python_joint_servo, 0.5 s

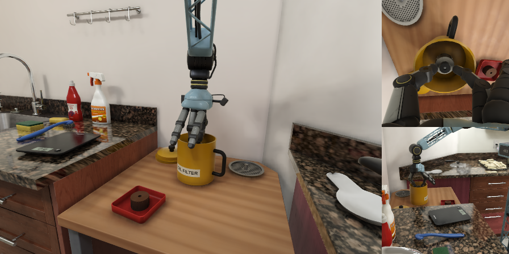R joints 83 84 60 82 -79 63 -161, 551 -562 158, -4 1 -100, -91 41 4, 35, tips 0 -30 176, 30 125 156, 0 28 178, -30 125 157. Torso joints 786. Camera -112 -523 368, 97 -2 -25, -2 -100 3
arm.servo_j([1.445, 1.474, 1.041, 1.440, -1.375, 1.104, -2.807])
arm.gripper.move(0.035)
arm.move_thumb(0.000, -0.030, 0.176)
arm.move_index(0.030, 0.125, 0.156)
arm.move_middle(0.000, 0.028, 0.178)
arm.move_ring(-0.030, 0.125, 0.157)
torso.move(0.786)

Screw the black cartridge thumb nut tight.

arm.servo_j([1.444, 1.473, 1.040, 1.440, -1.373, 1.103, -2.804])
arm.gripper.move(0.025)
arm.move_thumb(0.000, -0.025, 0.176)
arm.move_index(0.030, 0.125, 0.157)
arm.move_middle(0.000, 0.021, 0.178)
